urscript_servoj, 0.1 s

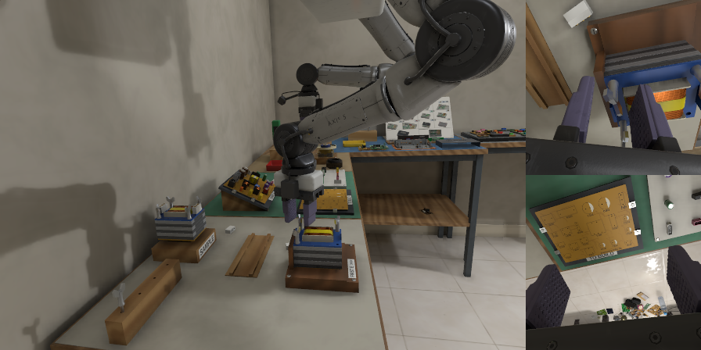R joints -42 9 1 139 7 -97 6, 143 -260 253, 0 0 -100, 1 -100 0, 94. L joints -42 18 -19 114 0 -69 99, 85 208 108, 0 0 -100, -96 29 0, 36. Torso joints 656. Base. Camera -59 857 379, 32 -92 -25, -95 -31 -7
servoj([-0.7282, 0.1486, 0.0136, 2.4282, 0.1217, -1.6910, 0.0991]) # right
rq_move(0) # right
servoj([-0.7279, 0.3058, -0.3371, 1.9867, -0.0059, -1.2106, 1.7333]) # left
rq_move(156) # left
set_torso([0.656])
set_base([0.000, 0.000, 0.0000])

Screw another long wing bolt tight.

servoj([-0.7269, 0.1475, 0.0118, 2.4283, 0.1206, -1.6921, 0.0994]) # right
servoj([-0.7627, 0.1952, -0.2358, 1.9882, -0.0277, -1.2081, 1.8909]) # left
rq_move(229) # left
set_base([0.000, 0.000, 0.0003])
